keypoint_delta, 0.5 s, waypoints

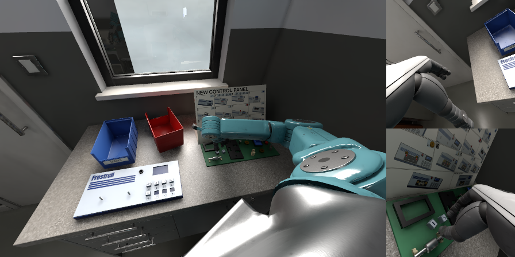R 132 495 425, 0 100 0, 77 0 64, 13, tips 15 27 124, 15 66 126, 6 44 74. L -485 214 30, 0 100 0, 60 0 -80, 96, tips 15 12 123, 21 -106 124, 4 -106 125. Base. Head -37 41. Camera 566, 0 66 75, 100 0 0

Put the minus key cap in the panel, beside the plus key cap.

R495541509500500499501500498t500500500i500500500m500500500 L500500500 B500500500
